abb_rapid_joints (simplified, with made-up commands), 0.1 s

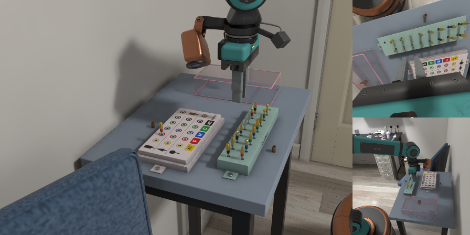R joints -47 -5 113 0 72 29, 422 391 87, 0 0 -100, -32 95 0, 17. Camera -24 1024 442, 63 -62 -47, -72 -69 -5
MoveAbsJ [-47.4,-5.1,112.8,-0.1,71.7,28.6], v10, fine, tool0;
g_MoveTo 17.5;

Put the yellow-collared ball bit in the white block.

MoveAbsJ [-46.0,-9.9,118.0,-0.2,71.7,27.3], v300, fine, tool0;
